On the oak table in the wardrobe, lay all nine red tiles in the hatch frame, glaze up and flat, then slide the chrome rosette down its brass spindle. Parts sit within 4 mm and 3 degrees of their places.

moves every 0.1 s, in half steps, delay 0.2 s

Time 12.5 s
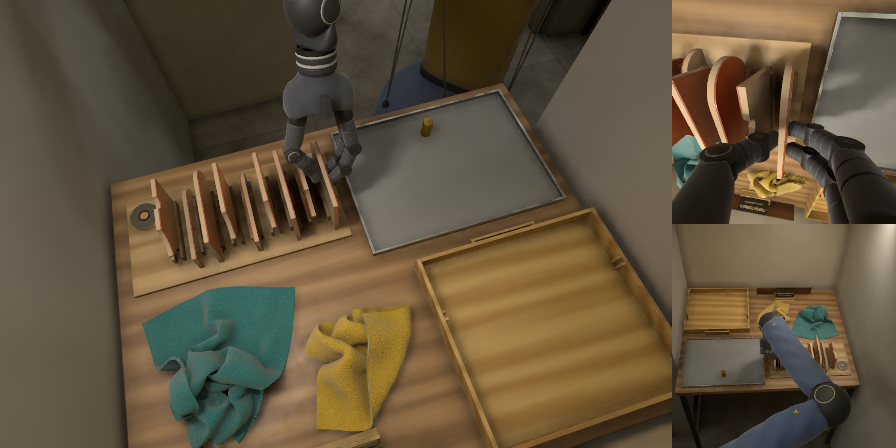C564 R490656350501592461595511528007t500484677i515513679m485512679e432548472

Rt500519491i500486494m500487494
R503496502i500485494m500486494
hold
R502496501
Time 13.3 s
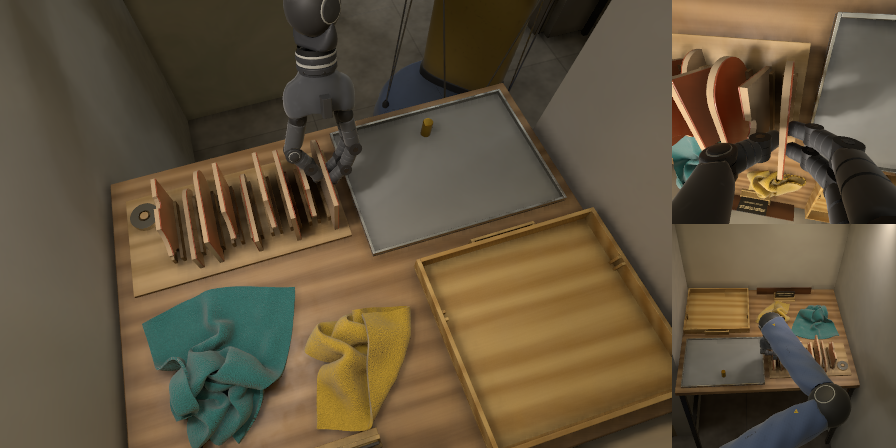C564 R490656350501592461595511528004t500486676i515512678m485512678e432547472

R546430506502500494500e514470500
R581458508502500489500e517490485
R602488509504500486500e519508472
R608498511505500484500e518514469
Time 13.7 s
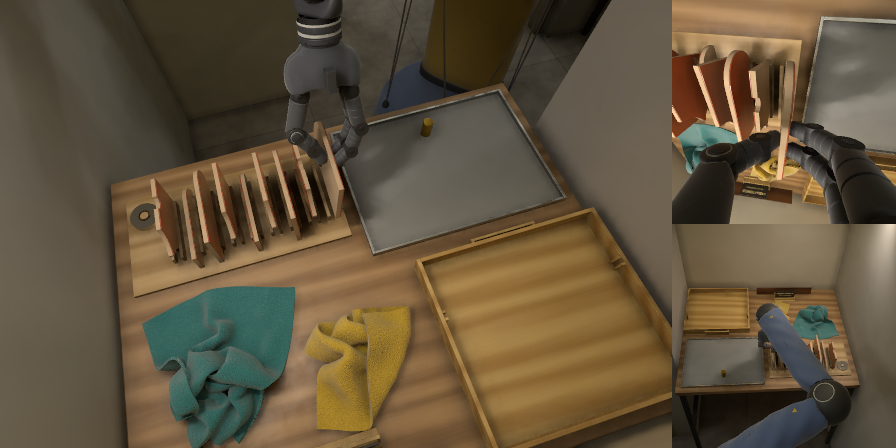C564 R494643351503592461596509528003t500486676i515512678m485512678e434540474

R608502511505500482500e516522468
R609502512505500482500e516524468
R608500513505500482500e517526466
R607502512505500484500e519528464
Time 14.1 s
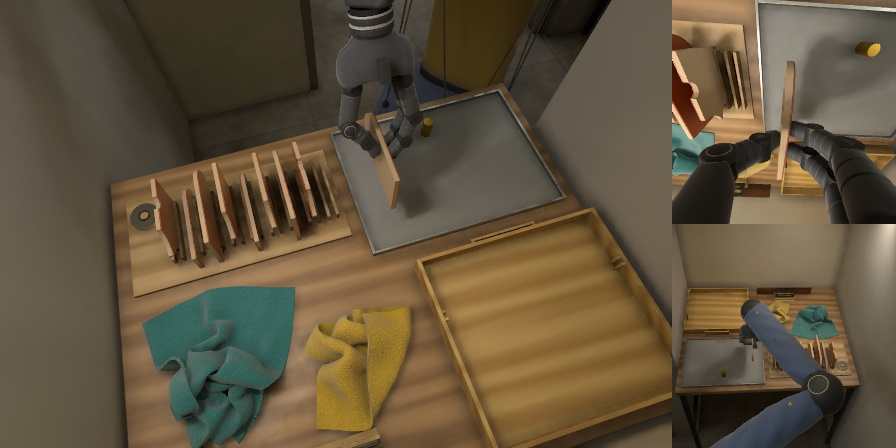C564 R517642353513593464596497528003t500486676i515512678m485512678e438542467

R608502511504500483500e521530464
R609502512505498482500e520532465
R607502512505498482500e520534465
R605502511504500483500e523532465
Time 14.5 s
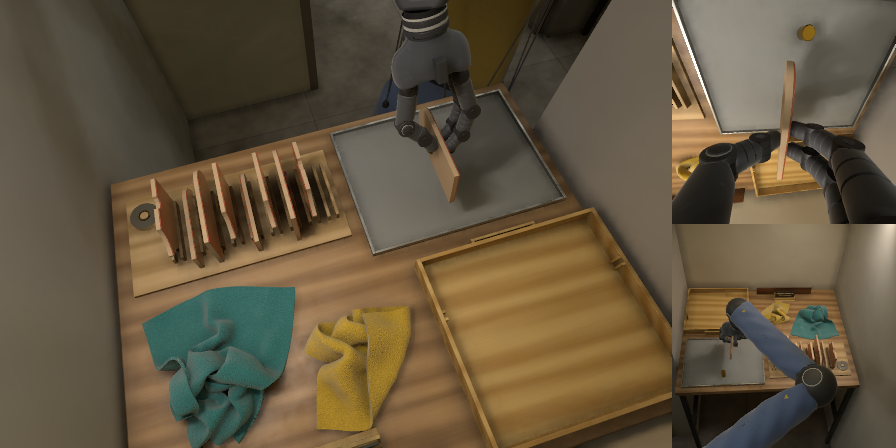C564 R541643356524591468595484527003t500486676i515512678m485512678e443546459

R596508510504500483500
R582522510504500486500
R562530507502500489500
R544534505501498491500
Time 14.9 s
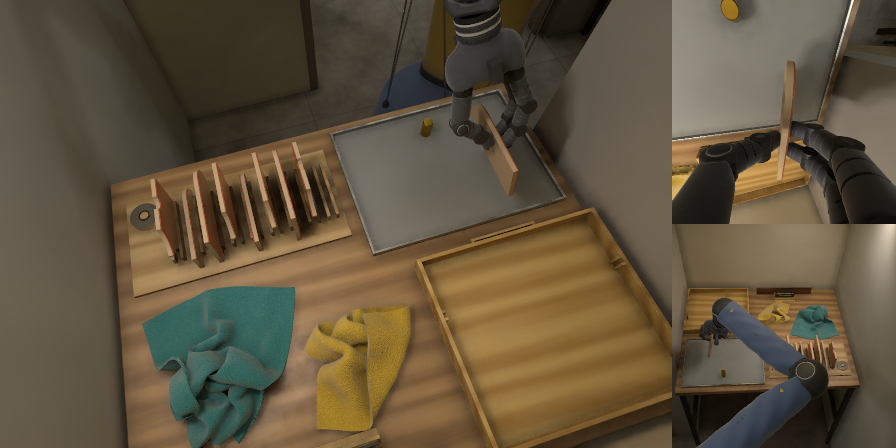C564 R564645358536589471592472527003t500486676i515512678m485512678e449553451

R528528504
R518520502
R511508502501500498500
R506502502
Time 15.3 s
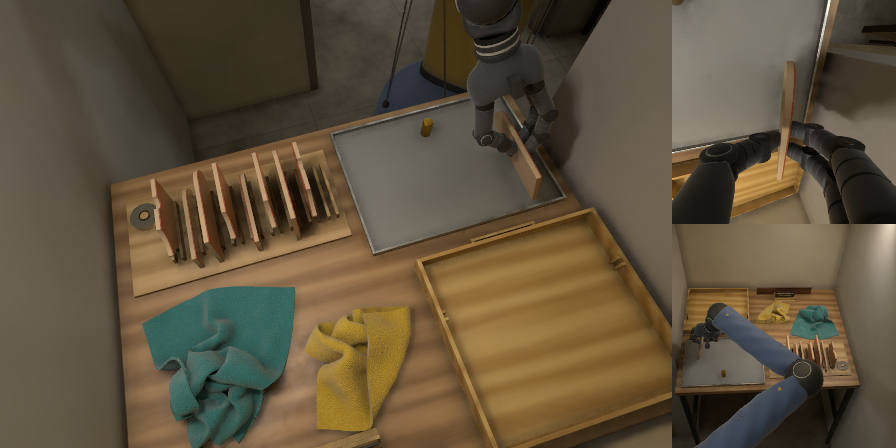C564 R574652359541587473590466527003t500486676i515512678m485512678e451561446

hold
hold
hold
hold
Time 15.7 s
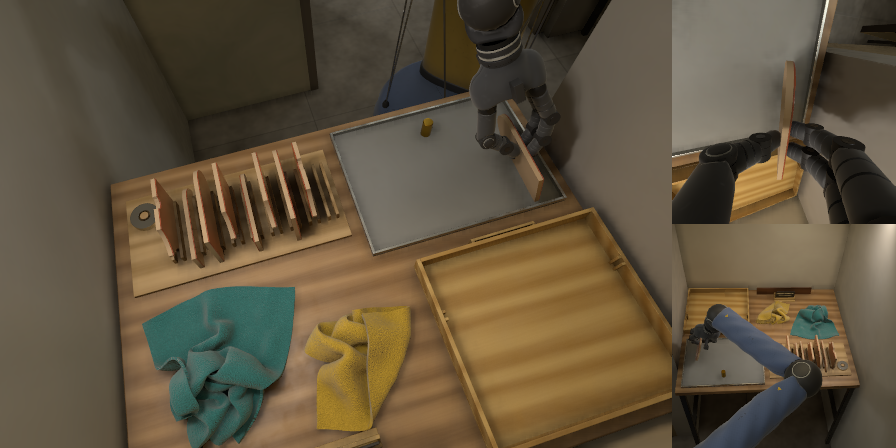C564 R575654359542587473590465526003t500486676i515512678m485512678e452563446

R503498499499498497500
R504500501
R504504501499496497500e497508501
R504504501499496497500
R503506499
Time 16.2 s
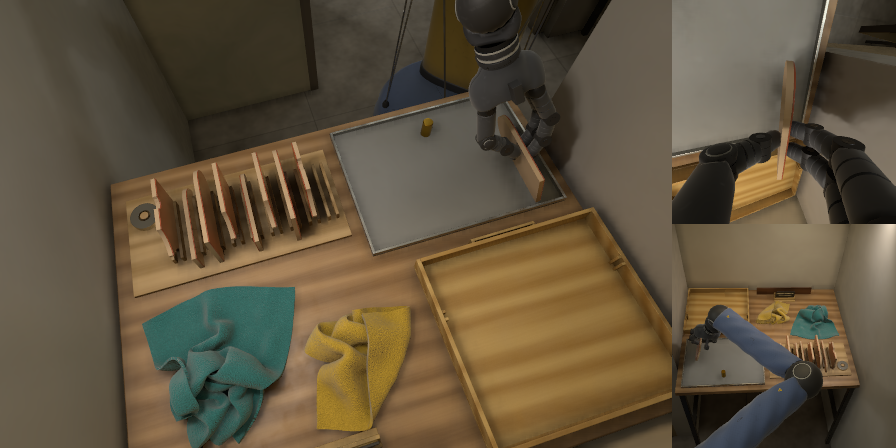C564 R576654359543586473589464528003t500486676i515512678m485512678e451564446

R503508502
R503508502
R502508501
hold
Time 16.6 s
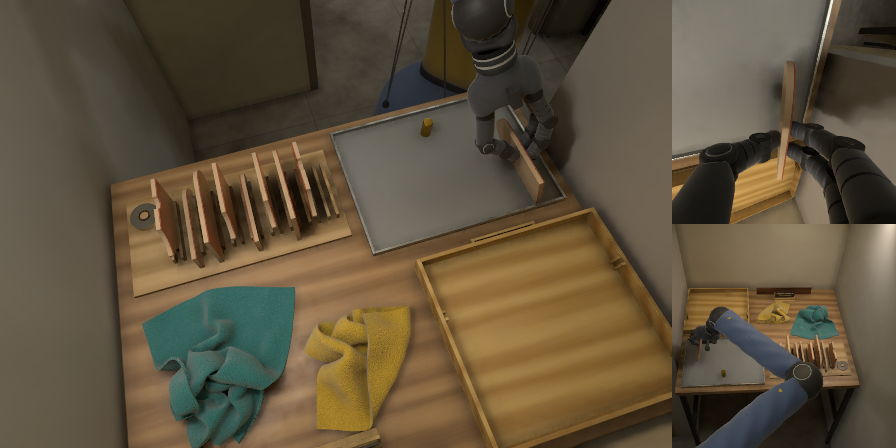C564 R576657359545586474588463529003t500486676i515512678m485512678e451565446

hold
hold
Rt500516493i500484493
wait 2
Rt500501500i500506499m500506499
Rt500501500i500507500m500507500
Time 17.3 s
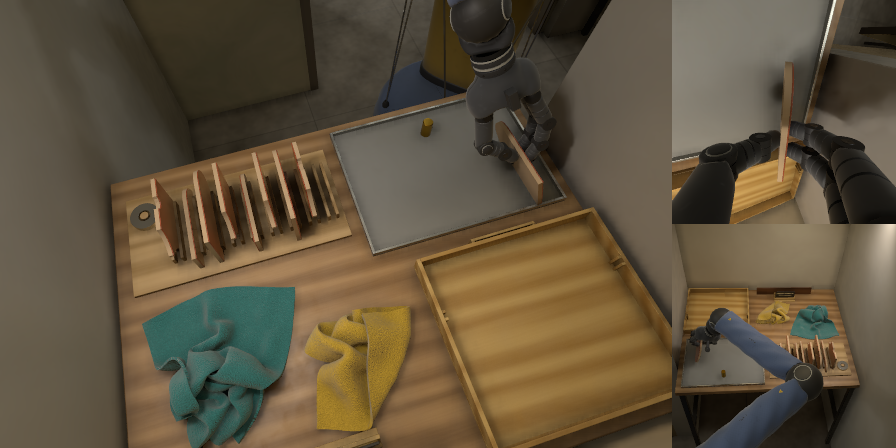C564 R576657359545585474588463529003t500486676i515512678m485512678e450566446

Ri500506499m500506499
Ri500508500m500508500
Rt500500499i500510501m500510501
R504500501i500511502m500512502
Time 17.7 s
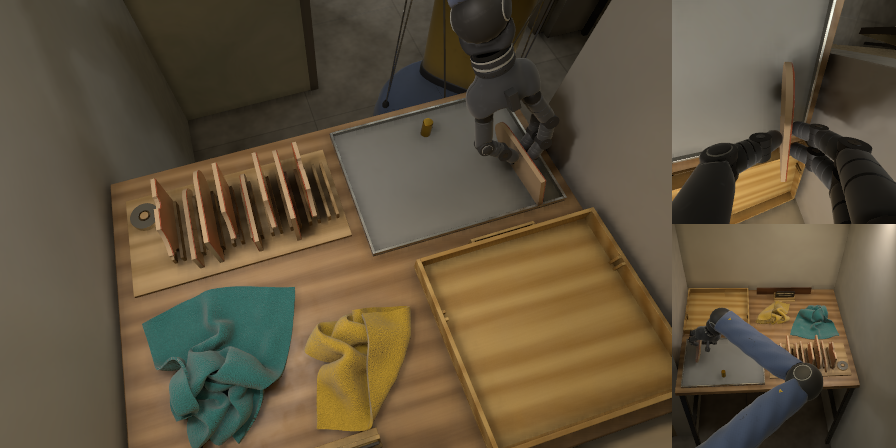C564 R576658359545585474588463529010t500487676i515518677m485518677e450566446

Ri500512502m500512502
Ri500511501m500511501
R502498501i500510500m500511500
Rt500500501i500510500m500510500
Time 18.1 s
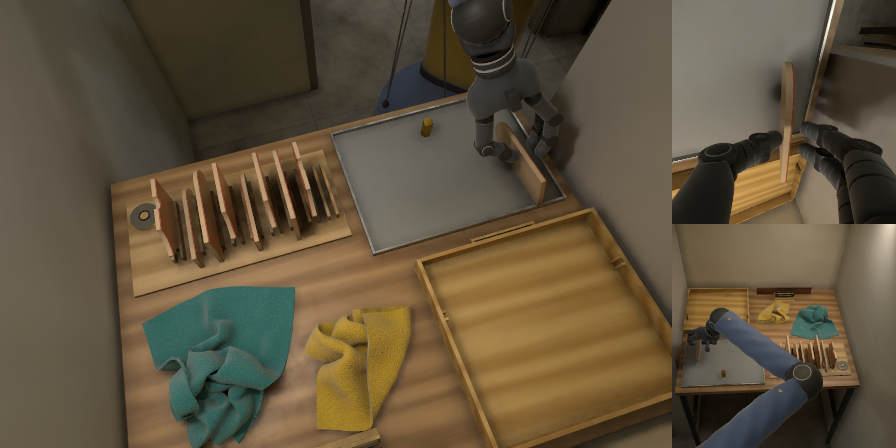C564 R576658359545586474588463529023t500486675i515532679m485532679e451566445

Ri500510500m500510500
Ri500510499m500510499
R502498501501500498500i500510499m500510499
R494500498502498494500i500509499m500508499
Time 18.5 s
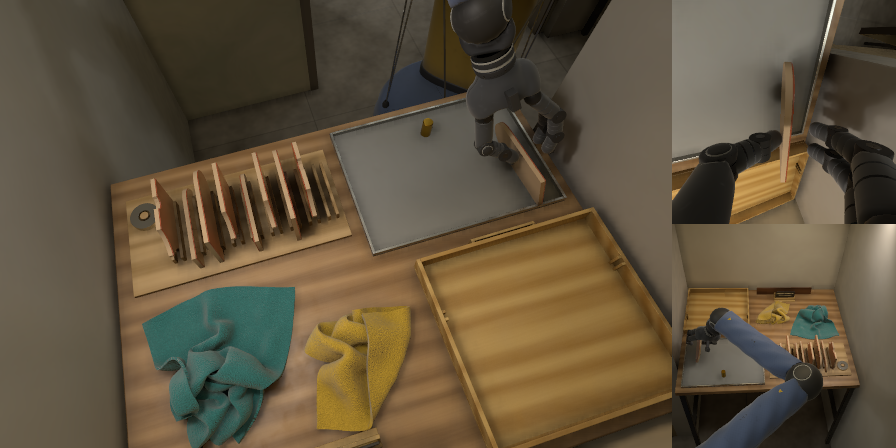C564 R576658359545586474588463529036t500486676i515544679m485544679e451566446

R486504496504498491500
R477510495503500488500m500502500
R474516492503500488500
R469522492504500486500
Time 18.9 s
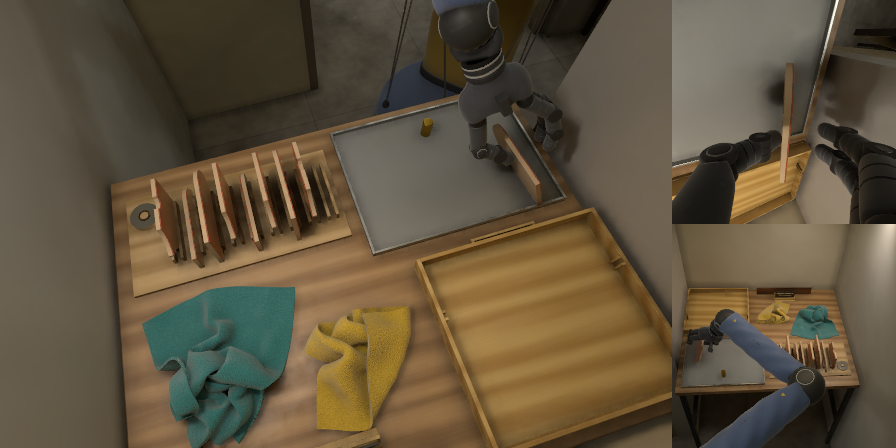C564 R573659358549584476586458529045t500486676i515553678m485553678e448569447

R472526491504500486500
R474530492503500488500
R478530493503500488500e476542518
R484526495503500488500e477540516
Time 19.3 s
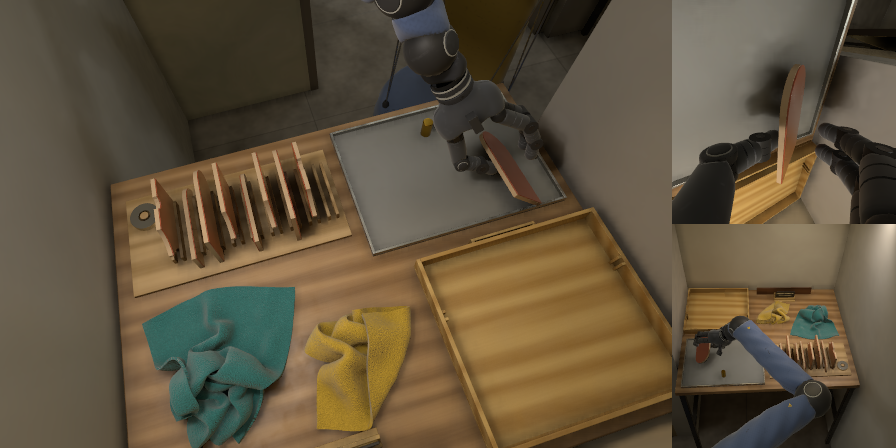C564 R567664357557579478581448527046t500486676i515554678m485554678e441578452

R485522497503500488500e480540516
R474514492t500501499
R462508489
R472502491
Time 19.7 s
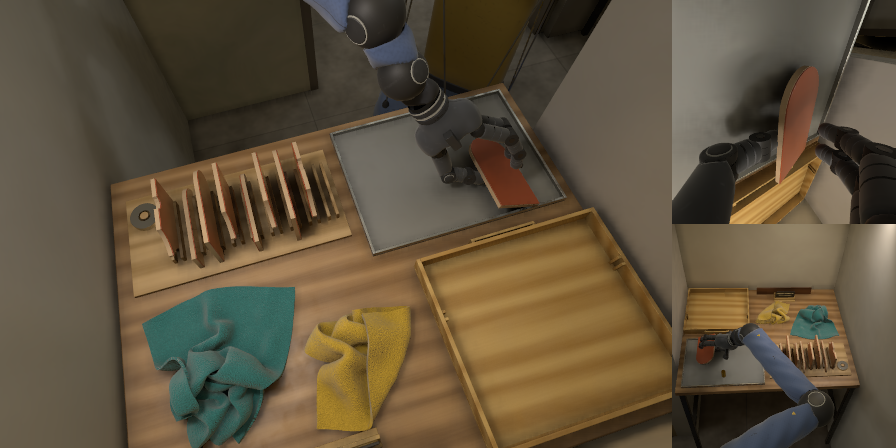C564 R563670355564574480576441526046t500486676i515554678m485554678e437587455

R489500498
hold
Rm500501500
hold
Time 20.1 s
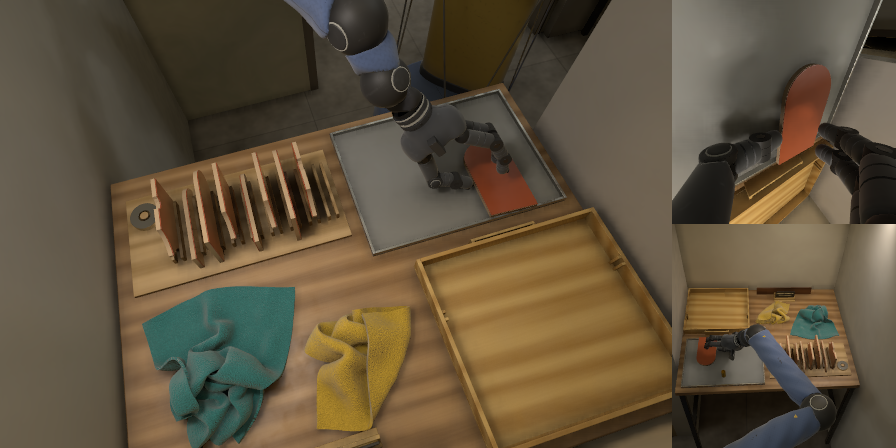C564 R557671354564574480576441526045t500486676i515554678m485554678e435588457

hold
R506474499t500493501i500492500m500491500
R513452492499496502500i500488500m500488500
R531442475497486508500i500488500m500488500
R552446457494474513500i500488500m500488500e573430436
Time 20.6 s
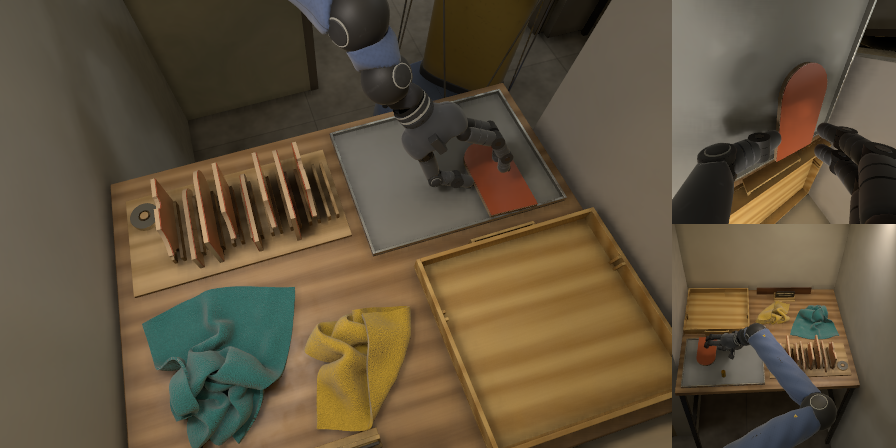C564 R558667354564574480576441526045t500483676i515550678m485550678e435587457

R569466445494468517500t500499500i500488500m500488500e605428416
R573490440492466519500i500488500m500488500e617456412
R561516451493472514500i500488500m500487500e596498429
R544530466495480511500i500488500m500487500e574512448
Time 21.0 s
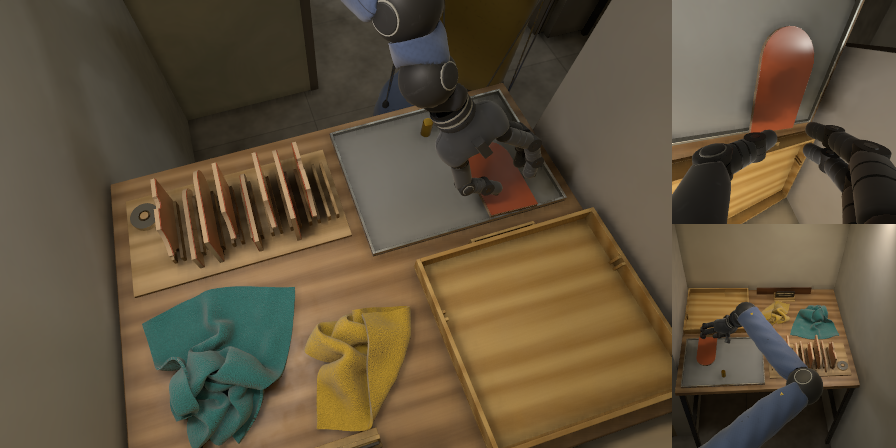C564 R569659344560579490574449544034t500479677i515535678m485535678e450573445

R524530482496488507500t500502500i500499500m500499500e547514468
R514522493498494503500t500507497i500496498m500497498e525510483
R506512499t500501500i500498500m500499500e513508492
Rt500505499i500493499m500492499e504502498
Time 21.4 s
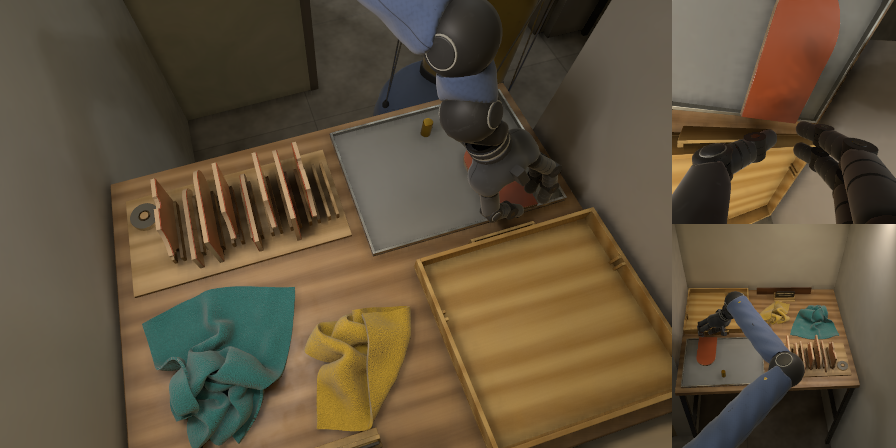C564 R577665337556583495571456555023t500480676i515526678m485525678e466573433

Rt500509496i500490497m500489497
Rt500496501i500499500m500499500
Ri500500501m500501501
Ri500502502m500503502
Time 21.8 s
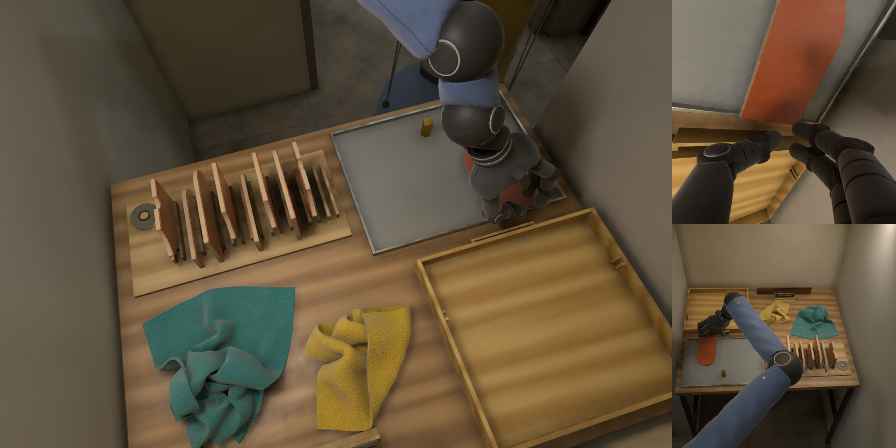C564 R577666337555583495571456556007t500488673i515517676m485516676e467573432

hold
hold
R504506501
R504514501
R504516501499498502500
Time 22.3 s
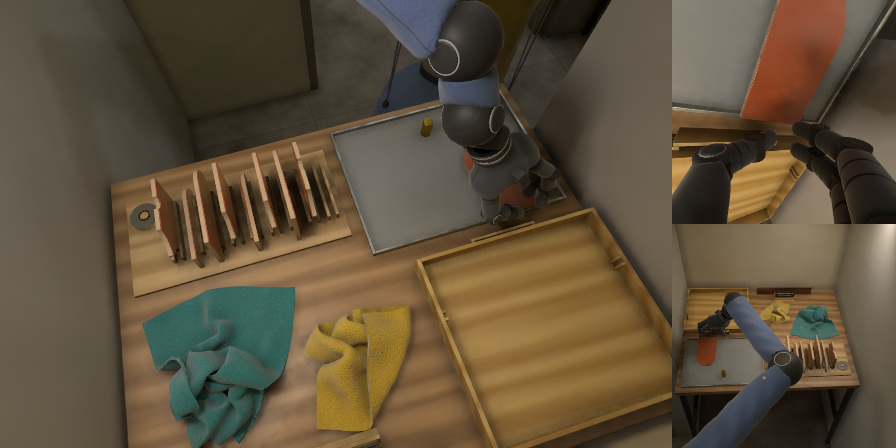C564 R577666337555583495571456556018t500479677i515519678m485520678e467573433

R503512502
R503506502
hold
R503498507
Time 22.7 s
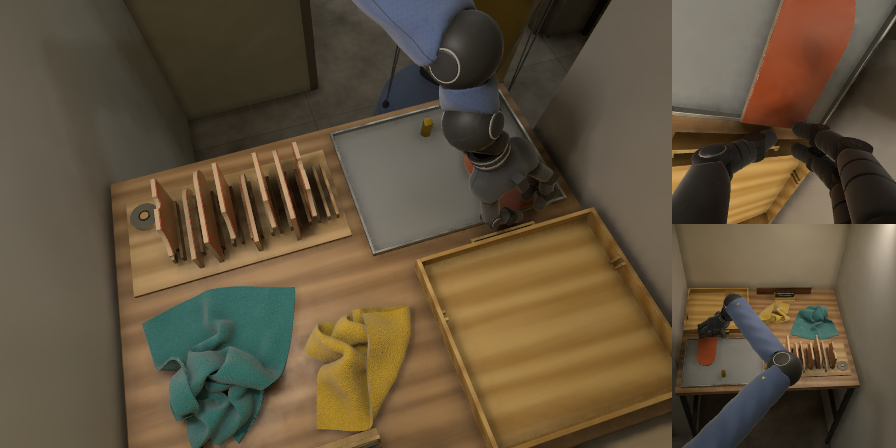C564 R578669337555583496570457556018t500479677i515519678m485520678e468575432

R505498510
R506498513
R507500512
R505500508
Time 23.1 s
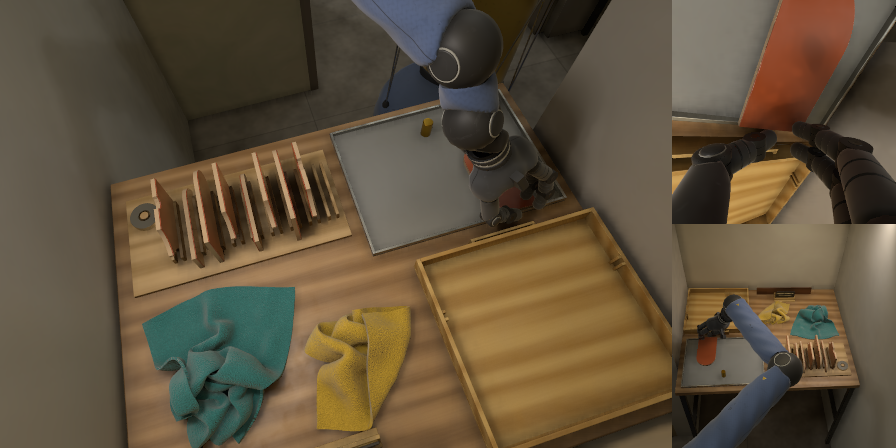C564 R578669338555583495570457556018t500479677i515519678m485520678e467575432

hold
R503498502
hold
Rt500501500
hold
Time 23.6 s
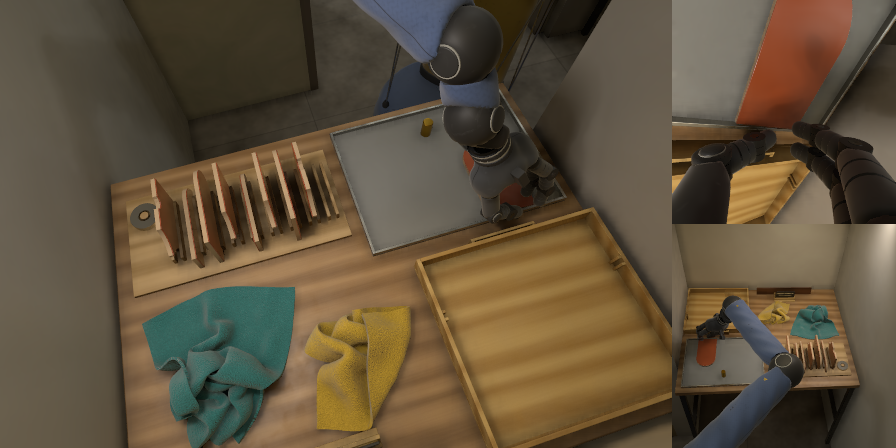C564 R578670340555583495570457557019t500478677i515519678m485520678e466575433

hold
R498478499
R492458502
R474450521
R457454544
R443472558
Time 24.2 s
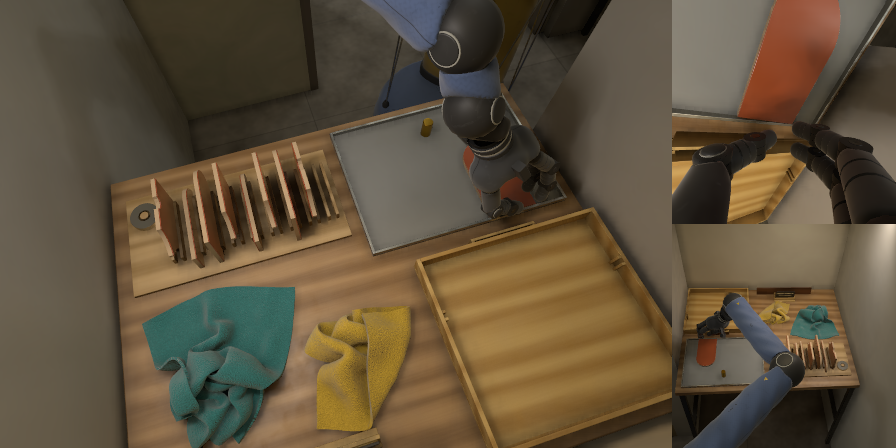C564 R577664340555584495570457556018t500479677i515519678m485520678e466573434

R442496563e432502549
R456520550e450510537
R472534532e470518521
R486534517e485522509
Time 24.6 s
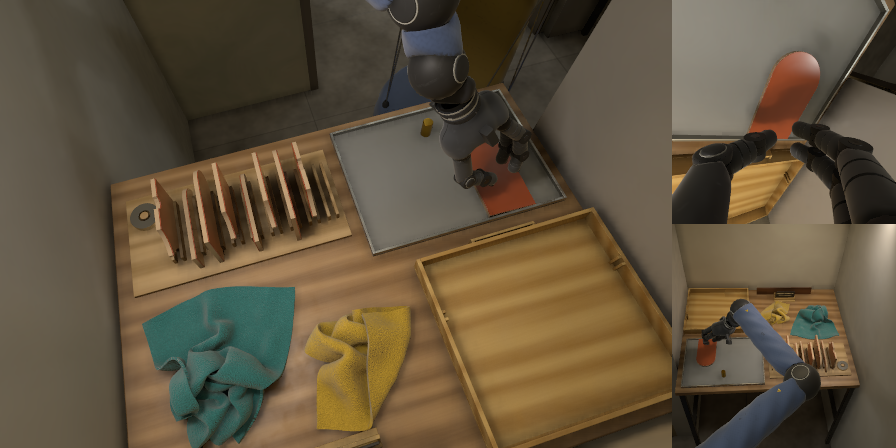C564 R565660353555583495571457556018t500479677i515519678m485520678e452570444

R495522508500500500500e492514505
R499508504e496506502
Re497506501
hold
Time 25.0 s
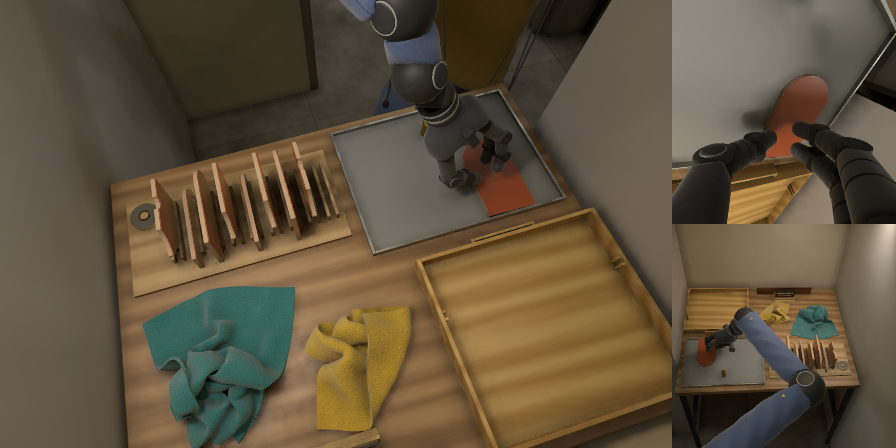C564 R561667356555583495570457556018t500479677i515519678m485520678e447573447

hold
hold
R503506499
R503514499502500501500
R503516499
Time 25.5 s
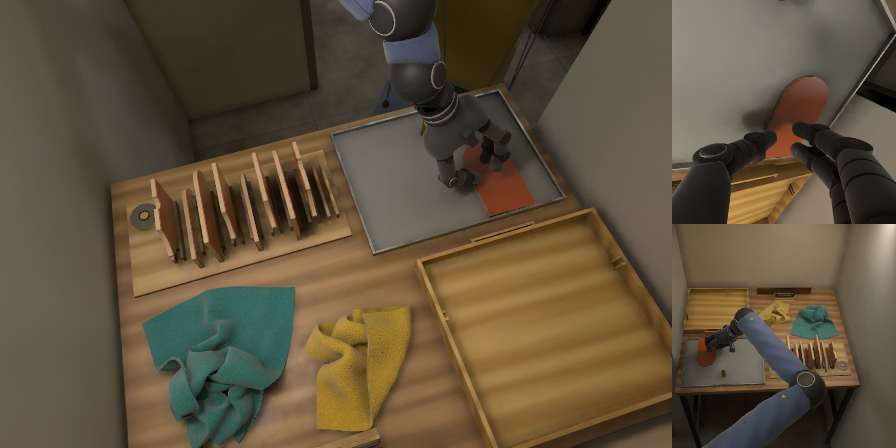C564 R561667356555583495570457556018t500479677i515519678m485520678e447573447

R503512499
R503506499
hold
R509498501
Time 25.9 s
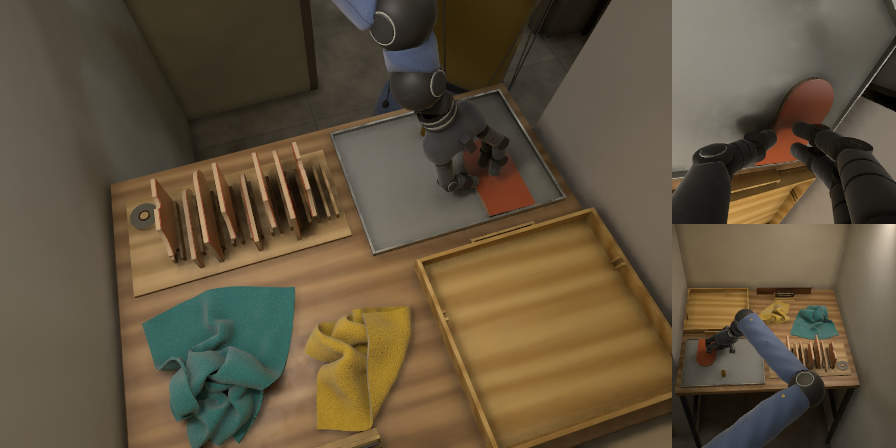C564 R561670356555584496571457556018t500479677i515519678m485520678e448575446

R513498502
R516498501
R514498500
hold
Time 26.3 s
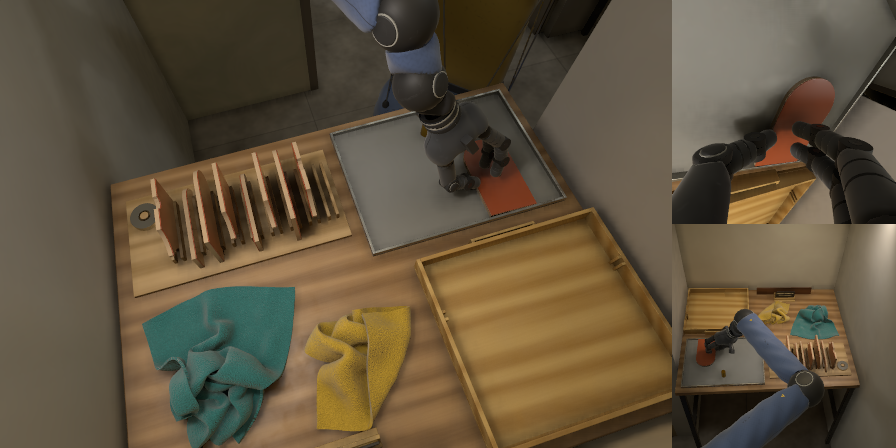C564 R562670356555584495571457556018t500479677i515519678m485520678e448576446

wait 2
Rt500499499
hold
Rt500499500
hold
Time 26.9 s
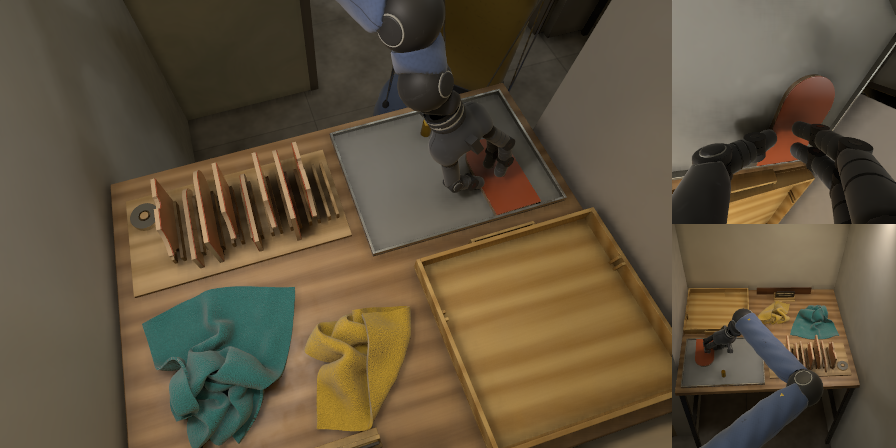C564 R564670356555584495571457556018t500479676i515519678m485520678e449576445

hold
R502478501497500501500t500501500
R506456499493498503500
R523446498483498508500
R541454496473496511500e510460499
R549472494470494514500e516466494
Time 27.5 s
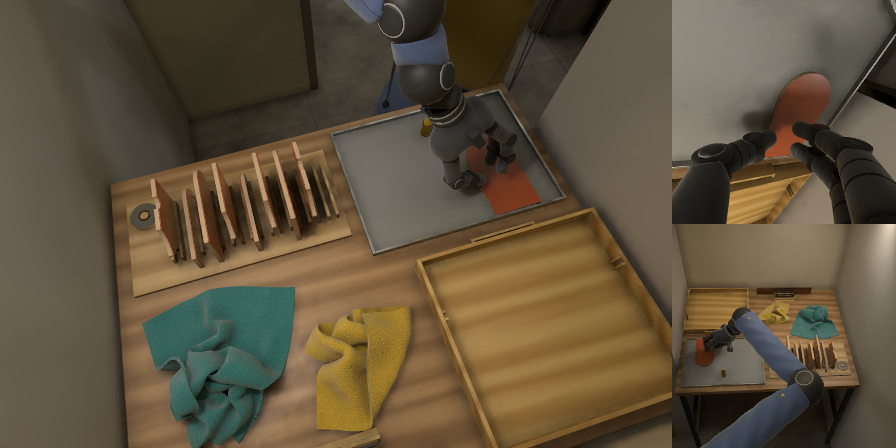C564 R564666355554584494571459557018t500479676i515519678m485520678e448573446

R549490494468494513500e518478490
R549498494468496513500
R547500495467496514500
R549500494465496513500
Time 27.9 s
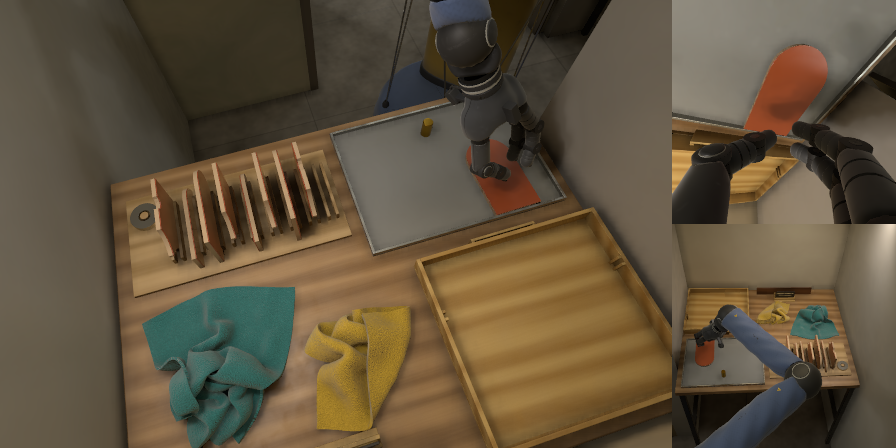C564 R573660354547585477571479567018t500479676i515519678m485519678e452565445

R547504495468496513500
R540520497475496510500
R530534498478496507500
R520534499485498505500e514522485
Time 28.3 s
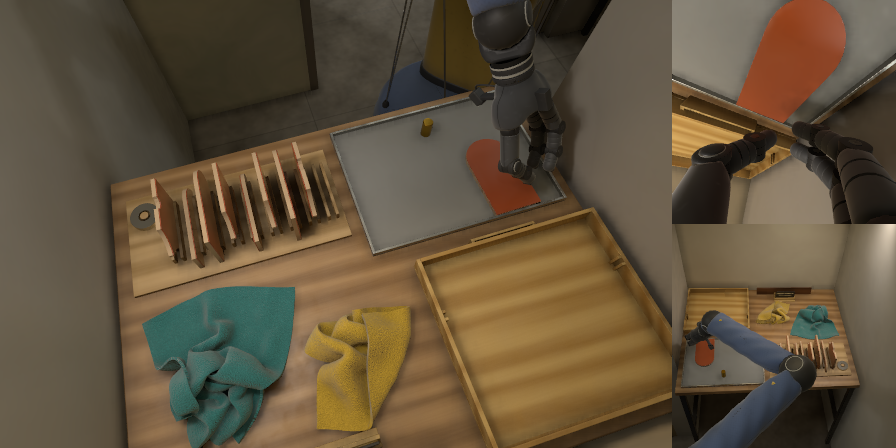C564 R583660352540582458570503572018t500479676i515519678m485519678e458563441

R514522500491500503500
R509510501
hold
hold
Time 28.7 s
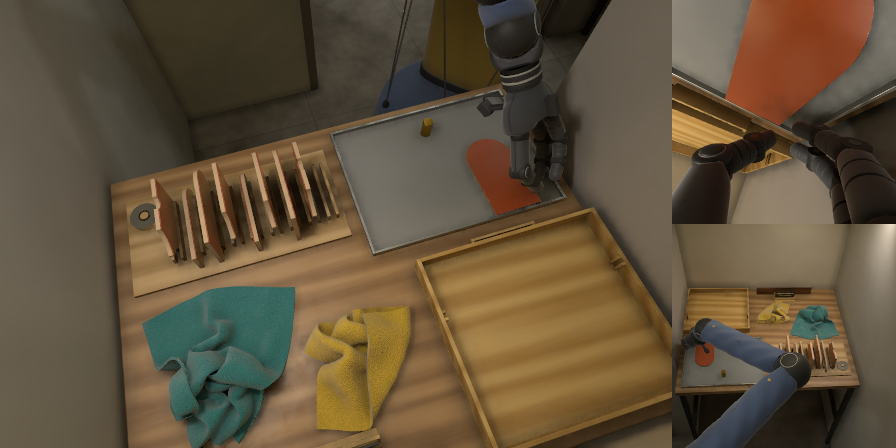C564 R588667351537578450568514572018t500479676i515519678m485519678e461566438

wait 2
R503506499
R501514498
R501516498
R503510499
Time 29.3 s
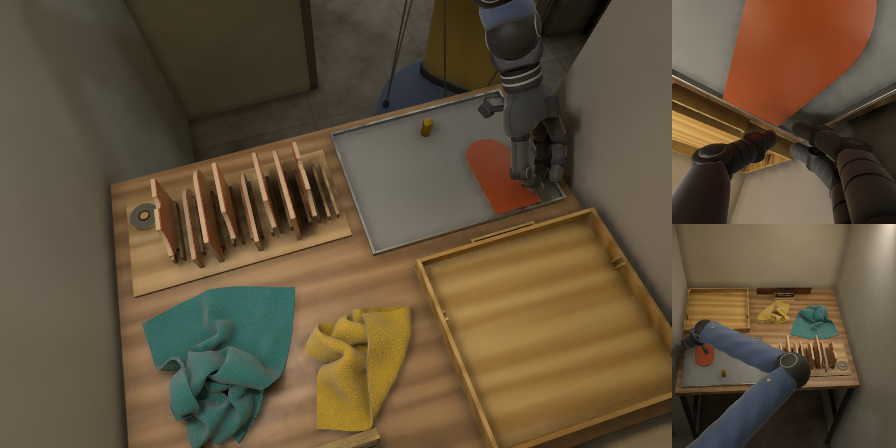C564 R588668351537578449568514572018t500479676i515519678m485519678e461567437

R502504501
hold
R500498500
R497498498
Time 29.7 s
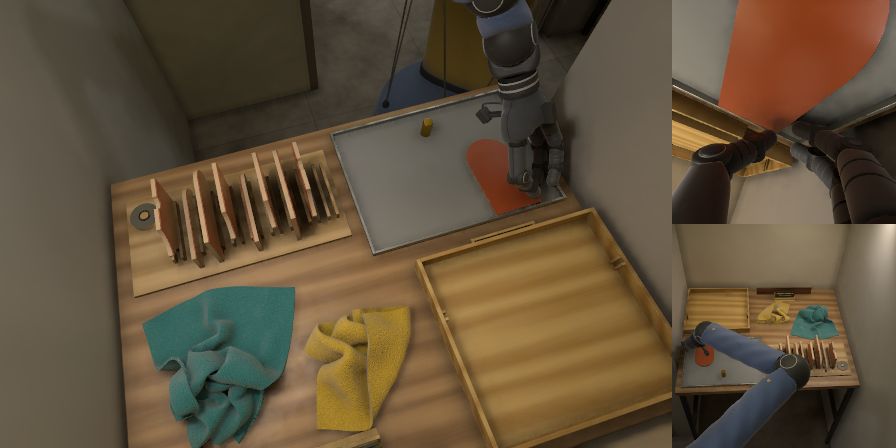C564 R588671350537578449568514572018t500479676i515519678m485519678e461569437

R494498498
R496498499
hold
hold
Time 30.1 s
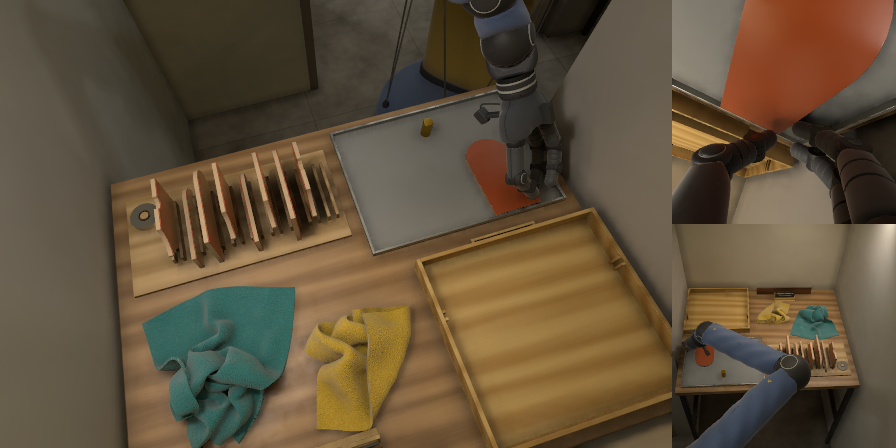C564 R587671350537578449568514572018t500479676i515520678m485519678e460569438

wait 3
R504490501t500501500i500498500m500499500
R508480503t500505498i500495498m500496498
R502466501t500510496i500492497m500492497
R490450501502502501500t500510496i500492497m500492497e495466511
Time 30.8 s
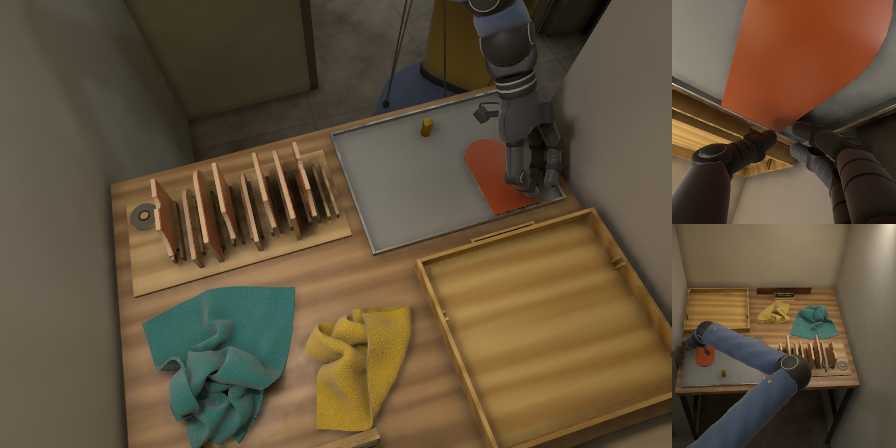C564 R587669350537578449568514572017t500480676i515519678m485519678e460569438

R474430500503504502500t500496502i500503502m500503502e486450522
R459414497503506502500m500505503e480440530
R443416496506508502500i500505502e473442537
R428428493508510503500e472450539
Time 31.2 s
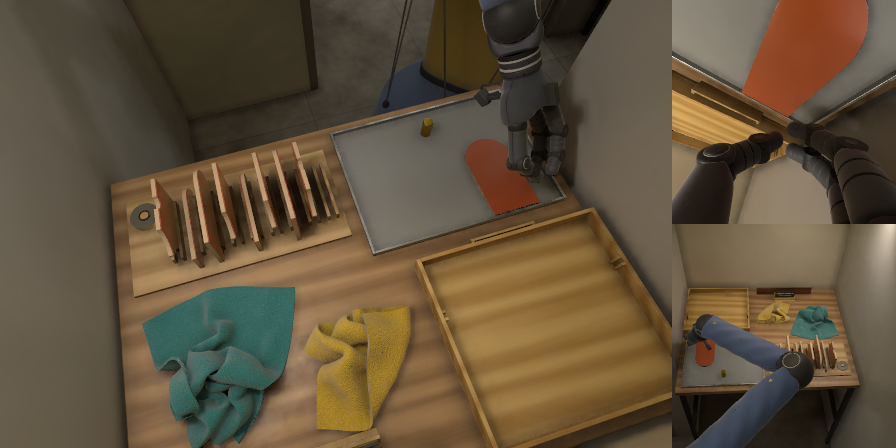C564 R582657350535579449570514570007t500485675i515515677m485515677e459561440

R416446493508512503500m500501500e465464542
R406464494509516504500e464474541
R401482495508516505500e466484537
R402492493507516504500e468490534
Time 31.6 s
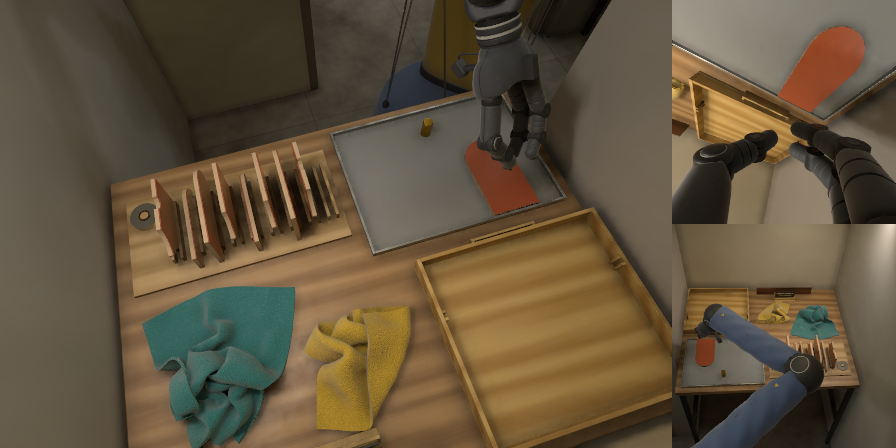C564 R565643349530582451575511565015t500481676i515518678m485518678e452549450

R399496494508516505500
R399496494508516505500
R399498494508516505500
R399496494507516504500e476494530
